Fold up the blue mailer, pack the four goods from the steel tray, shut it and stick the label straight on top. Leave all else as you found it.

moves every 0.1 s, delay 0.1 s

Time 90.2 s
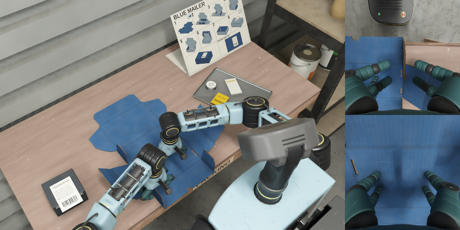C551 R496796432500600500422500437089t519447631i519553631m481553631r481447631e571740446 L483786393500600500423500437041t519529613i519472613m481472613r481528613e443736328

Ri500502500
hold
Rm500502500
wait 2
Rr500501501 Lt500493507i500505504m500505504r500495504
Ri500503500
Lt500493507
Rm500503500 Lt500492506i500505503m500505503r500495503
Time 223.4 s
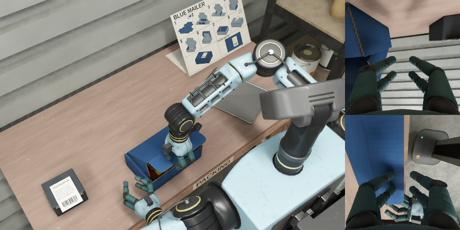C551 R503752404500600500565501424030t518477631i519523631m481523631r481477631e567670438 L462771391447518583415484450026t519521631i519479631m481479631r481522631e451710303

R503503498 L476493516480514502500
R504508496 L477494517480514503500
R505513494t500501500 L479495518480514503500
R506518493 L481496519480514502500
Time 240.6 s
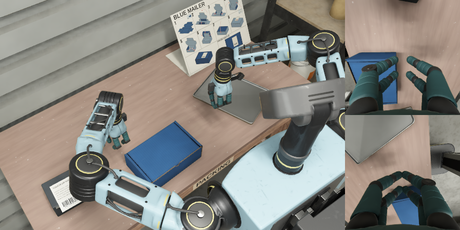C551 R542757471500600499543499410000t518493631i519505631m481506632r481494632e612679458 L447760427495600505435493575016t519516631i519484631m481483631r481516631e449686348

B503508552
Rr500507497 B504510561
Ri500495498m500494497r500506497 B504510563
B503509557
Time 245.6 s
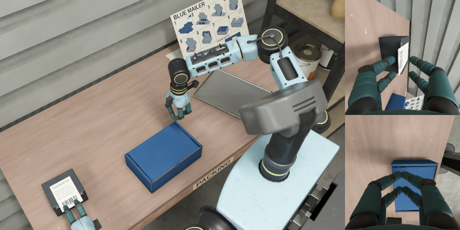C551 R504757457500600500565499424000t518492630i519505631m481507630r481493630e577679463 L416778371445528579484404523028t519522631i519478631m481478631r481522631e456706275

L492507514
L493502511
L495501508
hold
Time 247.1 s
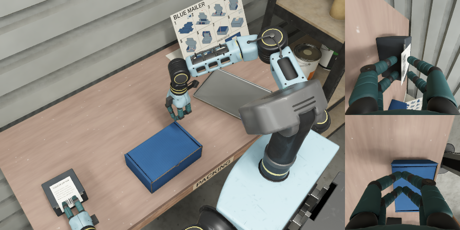C551 R504757457500600500565499424000t518492630i519505631m481507630r481493630e577679463 L413781376445526579485403521016t519515631i519483631m481486631r481517631e453710282

Lt500495500i500504500m500505500r500496500
Lt500495500i500504500m500505500r500496500
Lt500495500i500504500m500505500r500496500
Lt500495500i500504500m500505500r500496500
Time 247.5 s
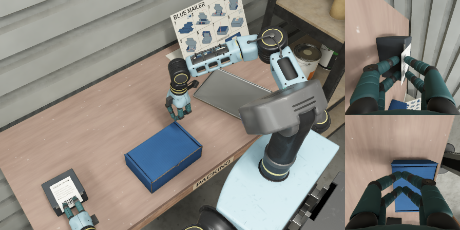C551 R504757457500600500565499424000t518492630i519505631m481507630r481493630e577679463 L413781376445526579485403521006t519509631i519487631m481492631r481512631e453710282

Lt499500500i500504500r500496500
Lt500501499i500504500r500496500
Lt500501499i500499500r500498500
Ri500497498 Lt500494498i500503498m500506497r500496498
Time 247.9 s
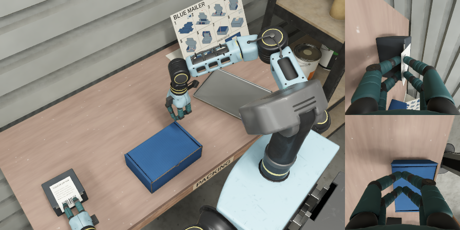C551 R504757457500600500565499424000t518492630i519505631m481507630r481493630e577679463 L413781376445526579485403521001t518509631i519491631m481494632r481509631e453710282

Lt500491497i500508496m500511494r500491495
Lt500489496i500512494m500515492r500488493
Li500509496r500488494
Lr500489495
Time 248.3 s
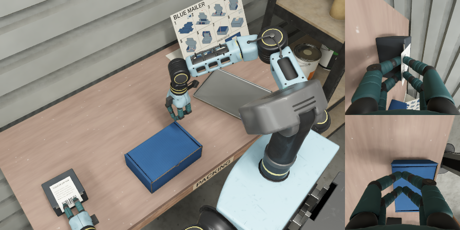C551 R504757457500600500565499424000t518492630i519505630m481507630r481493630e577679463 L413781376445526579486403521000t519507631i519494629m481495631r481508630e453710282

hold
hold
R495493498 L502498499
R489487497 L503495497
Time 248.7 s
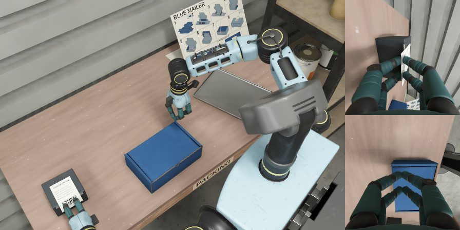C551 R504757457500600500565499424000t518492630i519505630m481507630r481493630e577679463 L413781376445526579486403521000t519507631i519494629m481495631r481507630e453710282

R484483497 L504489495
R485483496 L507483492
R490487497 L509473488i500509495m500512494
L510466488
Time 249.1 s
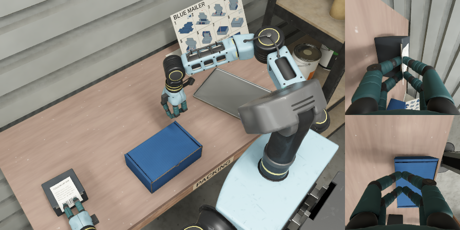C551 R499752456501600499565499424000t518492630i519505630m481507630r481493630e572678461 L414778375445526579485403522000t519505630i519493629m481496630r481508630e454707278

L512461488
L515459491
L524462499500500500500
Ri500496499 L534465509
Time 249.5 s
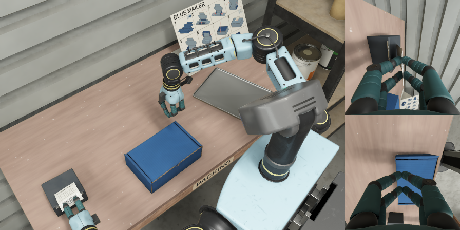C551 R498751456500600499565499424000t518492630i519505630m481507630r481493630e572678461 L418765371445526579485404522000t519505630i519493629m481496630r481508630e459701268

L545474521499499499500
L551482530
L555489536498498499500e481511532
L556492538498498499500e478515542
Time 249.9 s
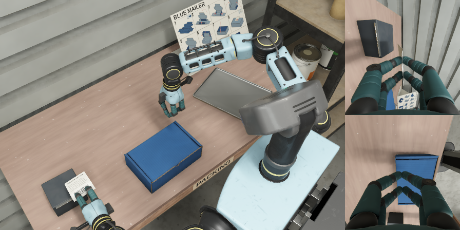C551 R498751456500600500565499424000t518492630i519505631m481507630r481493630e572678461 L430757376444527578484404522000t519505630i519493629m481496630r481508630e458701269

L556492539e477516551
L556492538498499498500
L557491538
L557491538498498498500
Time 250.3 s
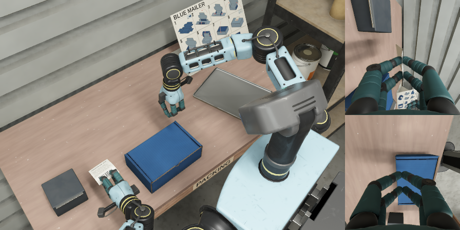C551 R498751456500600500565499424000t518492630i519505631m481507630r481493630e572678461 L451754391443530576482405524000t519505630i519493629m481496630r481508630e450708289

L556491538
L556492538498498499500
L556495538498498499500e512524574
L556500537498498498500e521524573
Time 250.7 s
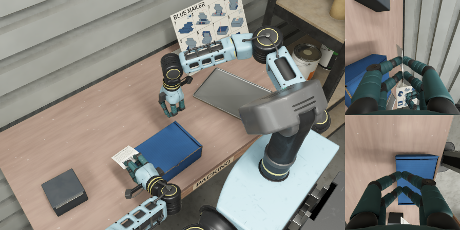C551 R498751456500600500565499424000t518492630i519505631m481507630r481493630e572678461 L467752403442532575480405526000t519505630i519493629m481496630r481508630e449715308

L555508537e529525568
L554516535499499498500e535526560
L551521534499499499500
L547523531498499499500
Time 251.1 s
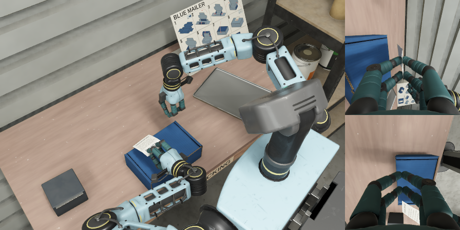C551 R498751456500600500565499424000t518492630i519505631m481507630r481493630e572677461 L488755417440535572477406527000t519505630i519493629m481496630r481508630e461726336

L538520524
L527514516499500499500
L514507508
hold
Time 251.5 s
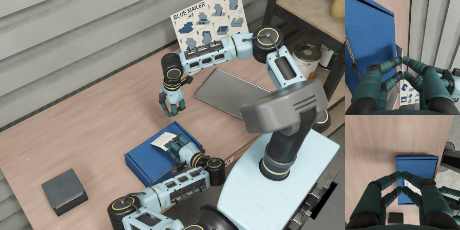C551 R498751456500600499565499424000t518492630i519505631m481507630r481493630e572677461 L499761425439537571477407528000t519505630i519493629m481496630r481508630e470730344

L501500499
hold
hold
hold
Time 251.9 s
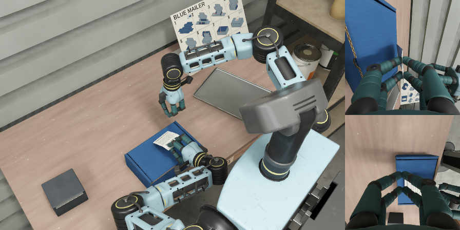C551 R498751456500600499565499424000t518492630i519505631m481507630r481493630e572677461 L501762426440537571476407529000t519505630i519493629m481496630r481508630e471731345

Ri500497498
Rt500501499
R500499498 L499500498
R500499497
hold
R500499498t500500501i500502501m500502501r500498501
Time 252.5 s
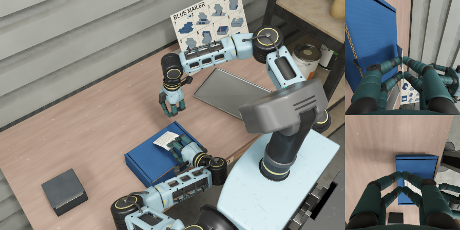C551 R498751456500600499565499424000t518492630i519505630m481507630r481493630e572677461 L500762426440537571476407529000t519505630i519493629m481496630r481508630e471731345

hold
Rt500501501i500501501
Rt500503500m500500501r500501500
R499501497t500503498i500495497m500496497r500504497 L500500499500500499500
R497504495501500501500t500513492i500479487m500480488r500520488 L500502499499500499500
R493509490t500521486i500466475m500468476r500532477 L500506499498500498500
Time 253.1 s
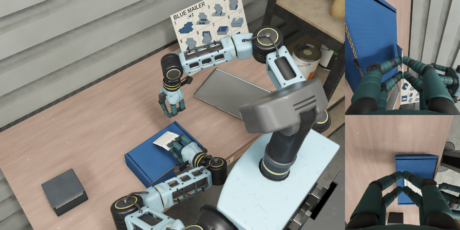C551 R498751456500600499565499424000t518493630i519506631m481507630r481493630e572677461 L500762426440538571476407529000t519505630i519493629m481496630r481508630e470731345

R488516485t500516491i500474483m500476484r500524484 L500510499496500497500
R484521481t500509495i500483490m500485491r500515491 L500513499495500495500
R481524478501500501500t500502499i500493496m500495497r500505497e476509492 L500515499494500495500
R481524478t500498500i500500499m500501500r500498500e473509490 L500516499494500495500t500492496i500510496m500511495r500490496
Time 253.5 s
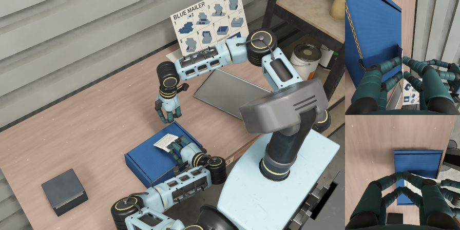C551 R494757451500600500565500424000t518494629i519504630m481505629r481495629e568680460 L500766426442543569472410533000t519505630i519493629m481496630r481508630e471731344

R482524478t500498500m500501500 L500516499494500495500
R484520481501500501500t500499500 L501513500495500495500
R488515485501500501500 L500510500496500496500
R493509490t500510495i500485492m500486492r500514492 L500506500497500498500
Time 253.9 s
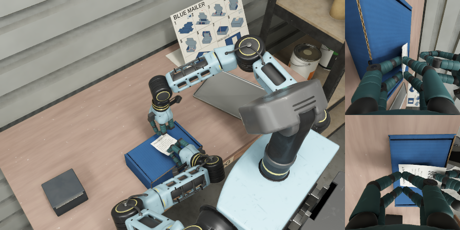C551 R487765444499600501565502424000t518491629i519506629m481507629r481492629e559683457 L500771426444551566467414539000t519505630i519493629m481496631r481508630e471733344

Rt500519489i500472481m500473481r500527481
Rt500520487i500470477m500471477r500529478
Rt500514492i500479485m500479486r500521486
Rt500507496i500487492m500488493r500512493
Rt501500500i500497498m500498499r500502499
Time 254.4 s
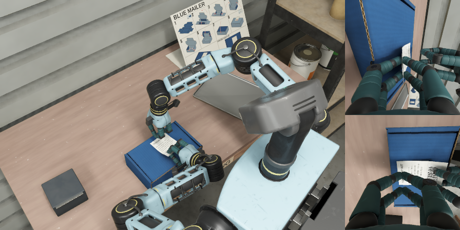C551 R486767443498600502565502424000t518493628i519504628m481505628r481495627e557684456 L500772426445553565466415540000t519505630i519493629m481496631r481508630e471733343

Rt500496502i500503501m500504502r500496502
R501502499i500503501m500504501
R502509497
R503516495t500506497i500491495m500491495r500509495
R504522494t500517491i500476485m500475485r500524485
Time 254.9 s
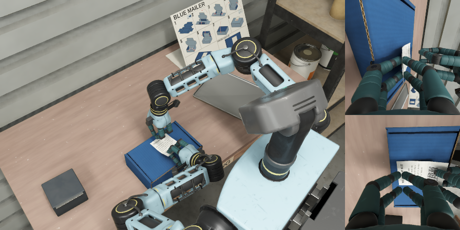C551 R486768443498600502565502424000t519490630i519506629m481509629r481492629e557684456 L500772426445553565466415540000t519505630i519493629m481496631r481508630e471733343

R504523495t500524485i500468474m500466475r500534474
R503520497t500518489i500474481m500473481r500527481 Li500511495
R502515498t500512493i500482488m500482488r500519488
R501509499t500505497i500491495m500490495r500510495
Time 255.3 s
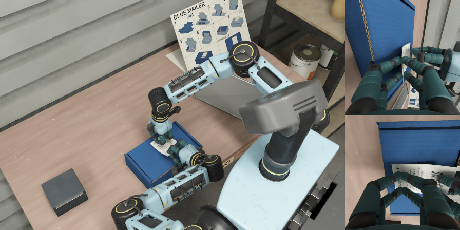C551 R487775441499600502565502424000t519493628i519503627m481505627r481495627e556688456 L500772426445553565466415540000t519505630i519493629m481496631r481508630e471733343

R500506499t500499501i500501500m500500501r500501500
Rt500496502i500504502m500504502r500496502
Rt500503499i500493497m500493497r500507497
Rt500514493i500478486m500478486r500522486
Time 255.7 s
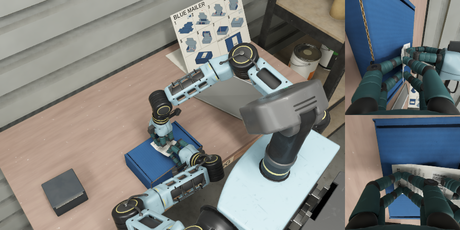C551 R487777441498600502565503424000t519492628i519506628m481507628r481493628e556690455 L500772426445553565466415540000t519506630i519494629m481496631r481508631e471733344

Rt500522486i500467474m500467475r500533475
Rt500522487i500468475
Ri500469476m500468476r500532476 Li500509496m500510495r500491496
Rt500522487i500469476 Lt500496498i500504498m500505498r500496498
Ri500468476r500533476 Lt500501500i500499500m500499500r500501500
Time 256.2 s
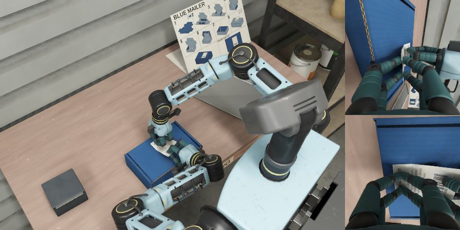C551 R487777441498600502565503424000t519493627i519503627m481505627r481495627e556690455 L500772426445553565466415541000t519506630i519494629m481496631r481508631e471733344

Rt500523487m500468476 Lt500503500i500497500m500497500r500503500
Rm500467476 Lt500504500i500496500m500495500r500505500
Lt500509500i500491501m500488500r500508500
Ri500467475 Lm500488499r500506500
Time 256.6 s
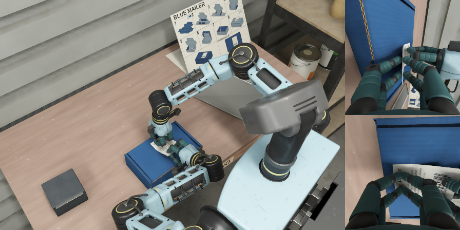C551 R487777441498600502565503424000t519494628i519503628m481505628r481495628e556690455 L500772426445553565466415540001t519508630i519491629m481493631r481510631e471733344

Rt500524487m500466475r500534475 Li500495501m500489499
Lm500493499
L501499498i500500501
Rt500524486i500466474 Lm500499499
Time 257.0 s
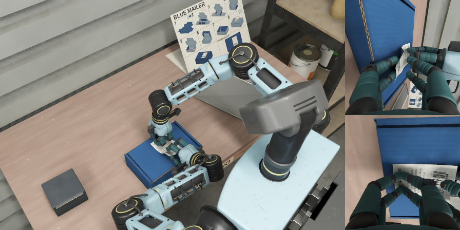C551 R487777441498600502565503424000t519494629i519503629m481504629r481495629e556689455 L500772426445553565466415540016t519516631i519484630m481480631r481516631e471733344

L502498498m500501499
L502497498m500502499
L502496499m500503500
L502496499m500504500
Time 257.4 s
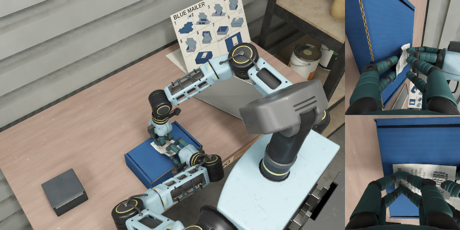C551 R487777441498600502565503424000t519494629i519503629m481504629r481495629e556689455 L500772426445553565466415540016t519516631i519484631m481479631r481516631e471733344

L501496499
L501496499m500503500
L501496499m500503500
hold
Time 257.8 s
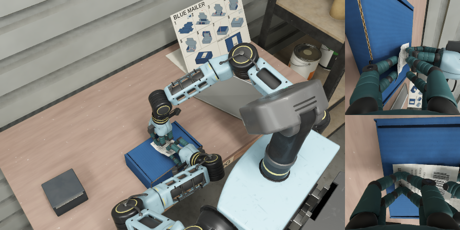C551 R487777441498600502565503424000t519494629i519503629m481504629r481495629e556689455 L500771426445553565466415540016t519516631i519484631m481482631r481516631e471733344

Ri500466473 Lm500503499
hold
hold
L500499499m500500499
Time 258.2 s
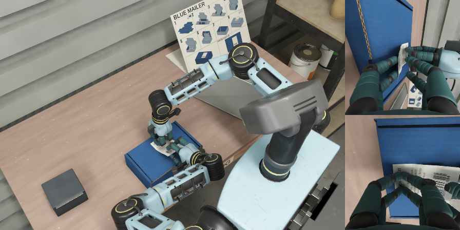C551 R487777441498600502565503424000t519494629i519503629m481504629r481495629e556689455 L500770426445553565466415540016t519516631i519484631m481485631r481516631e471733344

Lm500499501
Lm500499501
hold
hold
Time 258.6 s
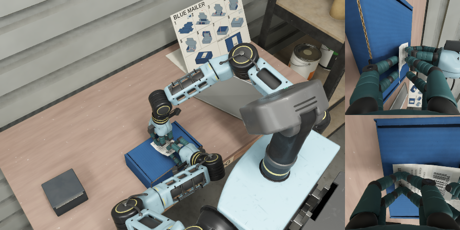C551 R487777441498600502565503424000t519494629i519503629m481504629r481495629e556689455 L500770426445553565466415540016t519516631i519484631m481484631r481516631e471733344

L501499497
L503497495
L507495490
L511493487
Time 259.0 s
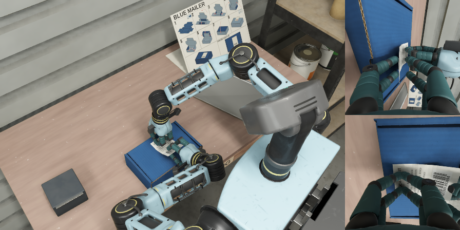C551 R487777441498600502565503424000t519494629i519503629m481504629r481495629e556689455 L501770425445553565466415540016t519516631i519484631m481484631r481516631e471733344

L514490484
L515487482
L515485481
L515486482
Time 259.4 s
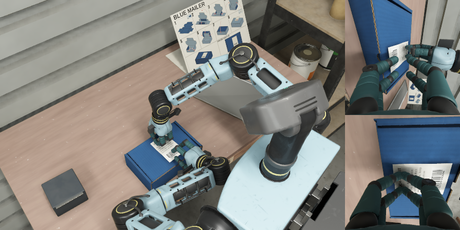C551 R487777441498600502565503424000t519494629i519503629m481504629r481495629e556689455 L506766420445553565466415540016t519516631i519484631m481484631r481516631e471733343

L512489485
L508492490
L504496494
hold
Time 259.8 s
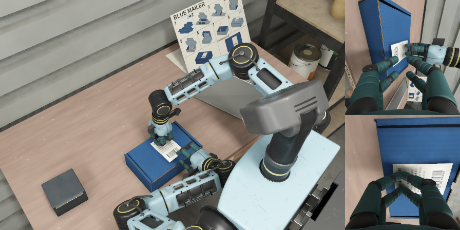C551 R487777441498600502565503424000t519494629i519503629m481504629r481495629e556689455 L509762415445553565466415540016t519516631i519484631m481484631r481516631e472734344

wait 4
L500500500
hold
hold
R501502498 L498499498t500512501i500487500m500487500r500513501
R501500498 L494497495499500499500t500524501i500475500m500475500r500524501
